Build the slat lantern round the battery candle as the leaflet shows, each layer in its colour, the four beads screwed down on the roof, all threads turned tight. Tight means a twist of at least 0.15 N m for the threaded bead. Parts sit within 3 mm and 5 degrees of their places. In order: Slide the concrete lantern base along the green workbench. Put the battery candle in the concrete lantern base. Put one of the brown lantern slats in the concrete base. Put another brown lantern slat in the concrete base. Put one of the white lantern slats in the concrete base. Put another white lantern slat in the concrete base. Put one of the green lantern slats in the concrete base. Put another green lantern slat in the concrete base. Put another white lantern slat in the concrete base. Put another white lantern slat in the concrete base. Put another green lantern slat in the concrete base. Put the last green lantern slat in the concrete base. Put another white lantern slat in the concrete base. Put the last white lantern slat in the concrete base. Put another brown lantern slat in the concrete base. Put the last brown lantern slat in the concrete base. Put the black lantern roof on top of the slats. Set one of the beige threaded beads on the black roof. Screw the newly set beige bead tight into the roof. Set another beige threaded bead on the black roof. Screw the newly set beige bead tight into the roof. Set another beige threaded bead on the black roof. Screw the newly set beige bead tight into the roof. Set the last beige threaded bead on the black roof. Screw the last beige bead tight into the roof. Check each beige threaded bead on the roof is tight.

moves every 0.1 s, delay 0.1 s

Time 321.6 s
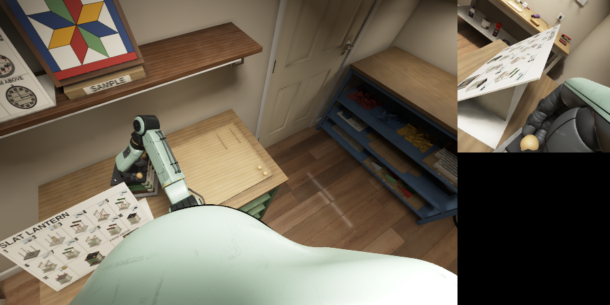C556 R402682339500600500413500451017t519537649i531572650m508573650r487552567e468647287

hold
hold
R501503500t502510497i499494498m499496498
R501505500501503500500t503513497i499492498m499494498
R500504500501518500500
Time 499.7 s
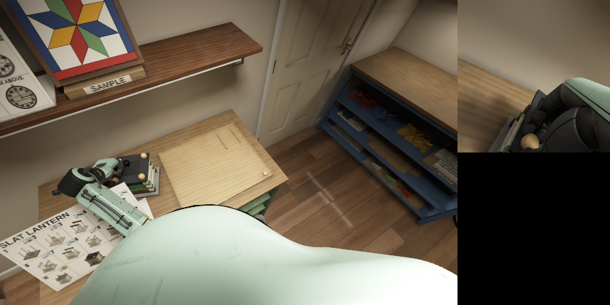C556 R376685335500600500484500599016t520539648i531574650m508574649r487549575e456652263

R500499500500519500500t502516495r500500497
R500499500500526500500r500501497
R500499500500529499500t504516495i498491497r500501497
R501499500500530499500t506517495m500493497r500501497
R502499500500530499500t507519494i498491497m500491496
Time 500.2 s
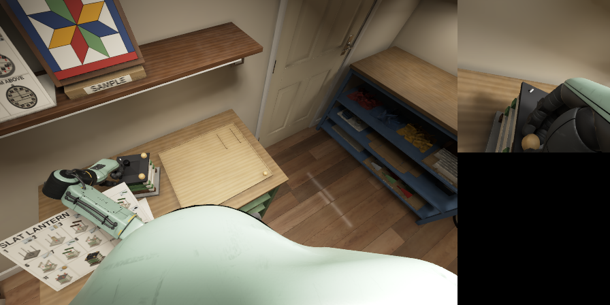C556 R376685335500600500527500596013t515540648i531572649m508574649r487550570e446646266

R503499500500528499500t509520494m500490496r500501498
R503499499499517499500t512519494r499502499
R503499500499506500500t513520494m499489495
R501499500
Ri497489496m500494497
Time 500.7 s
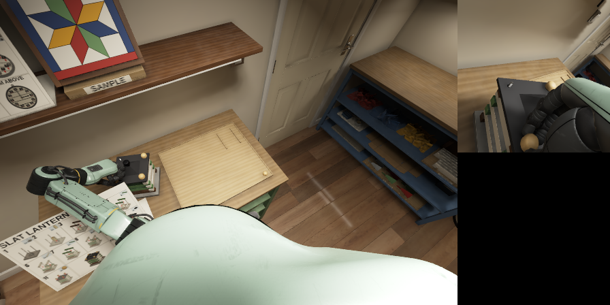C556 R376685335500600500557500582013t516540648i532573650m508570648r486552568e438641269

Rt507515495i498491497m500497499
Rt502505499i499497499m500499500
Rt500499500i500499500m500501500
Ri500500499
Rt500499500i500501500m500501500
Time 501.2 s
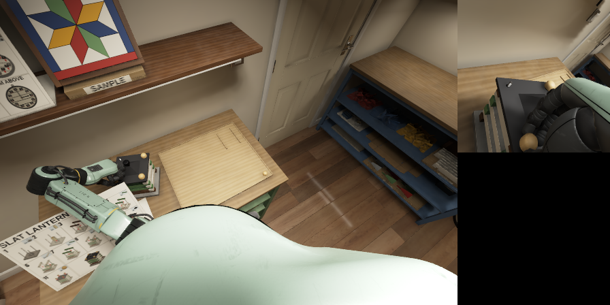C556 R376685335500600500557500582016t516538648i532575650m508571648r486552568e438641269

Rm500501500
Rt501498500i500503500m500504500
Rt501496500i500503500m500505500
hold
Rr500499502
R501497500t502499500m500501501r501497507
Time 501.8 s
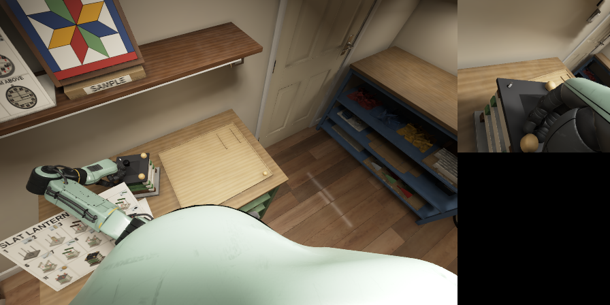C556 R376685335500600500557500582024t517534648i532578650m507577648r486552568e438641269

R501485501500496500500i499500500r501497508
R503473503500492500500t502500500m501501501r500498508
R508468507500488500500
R513469512500484500500m500501501r500500503
R519471516500482500500
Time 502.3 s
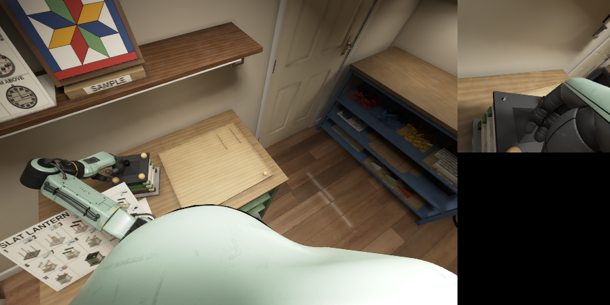C556 R379671338500600500541500591026t519534648i531578650m508578649r486548578e442643269

R525475517500483500500
R536487514500489499500r500500501
R546500511
R550510508500503500500
R551514507500506500500
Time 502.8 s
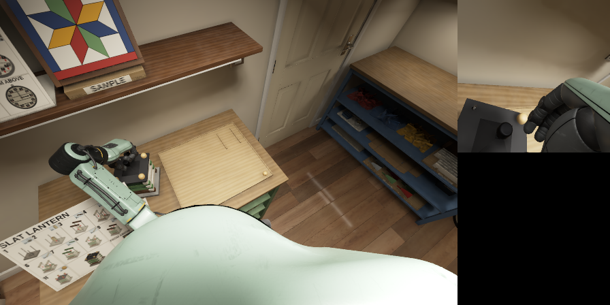C556 R401666345500600500526500597026t519534648i531578650m508579650r487549580e457651269

R550515507500506500500
R550516506500506499500
R550516506500507499500
R550515506500507499500
R550515506500506499500
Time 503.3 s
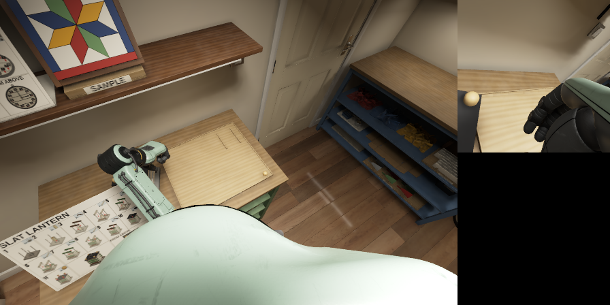C556 R426674349499600500537501593026t519534648i531578650m508579650r487549580e471657265

R550516506500506500500
R550516506501506500500
R550515506501506499500
R550515506500507499500
R550515506500507499500
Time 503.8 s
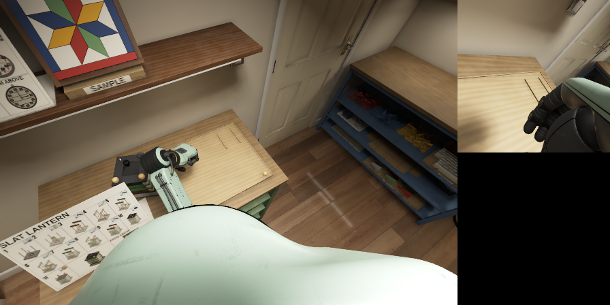C556 R457684353499600500548501588026t519534648i531578650m508579650r487549580e486661256

R550515506500506499500
R550515506501506499500
R550515506501506499500
R550515506501506499500
R550515507501507499500
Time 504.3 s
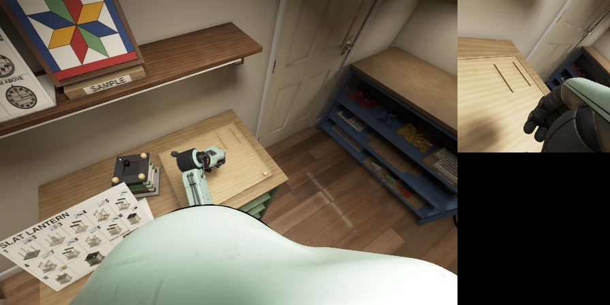C556 R486692356499600500558501581026t519534648i531578650m508579650r487549580e493662250

R550516507500507499500
R550516506500506499500
R550515506501506499500
R550515506501506499500
R550515506501507499500
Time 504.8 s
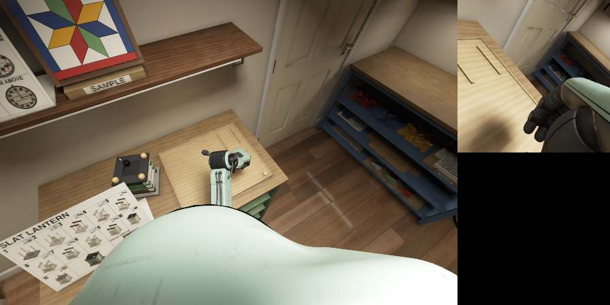C556 R514701359499600500567501574026t519534648i531578650m508579650r487549580e495662250

R550515507500507499500
R550515508500506499500
R550515507501506499500
R548516506501506498500
R536520505500505498500
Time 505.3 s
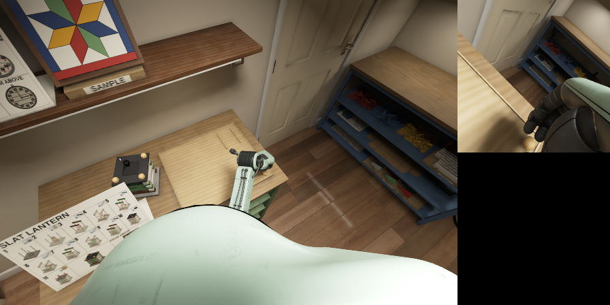C556 R542710363499600500576501565026t519534648i531578650m508579650r487549580e500661257

R522523504500503499500
R511515502
hold
hold
hold
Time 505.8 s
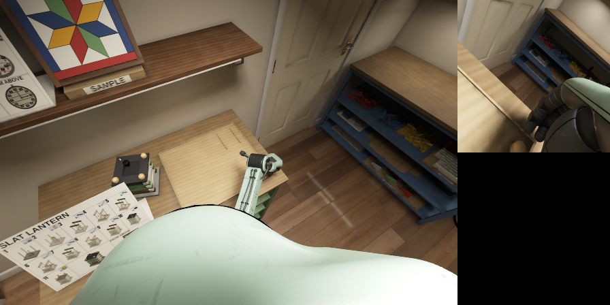C556 R548716364500600500578501563026t519534648i531578650m508579650r487549580e501661259

R499508501
R499517501
R499519501
R499517501501500500500
R499510501
